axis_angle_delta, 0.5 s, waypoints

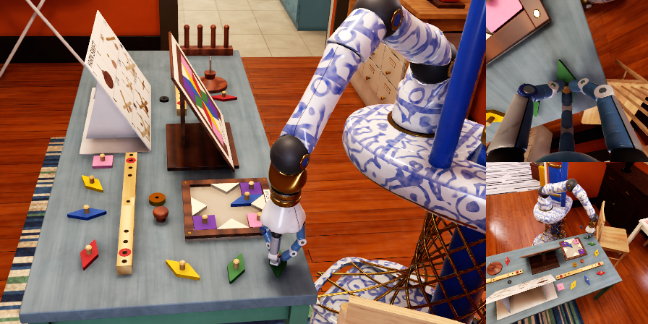R 99 523 28, 1 0 -100, -98 19 -1, 8, tips 0 -13 145, 10 6 145, -10 6 144. Base. Camera -387 1296 834, 51 -67 -54, -78 -63 4

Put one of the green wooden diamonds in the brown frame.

position: 3.9 -2.0 4.6; rotation: -0.10 0.01 -1.00 2.7; gripper: 0.0; thumb: 0.0 0.6 -0.2; index: -0.8 -0.5 -0.4; middle: 0.7 -0.4 -0.3
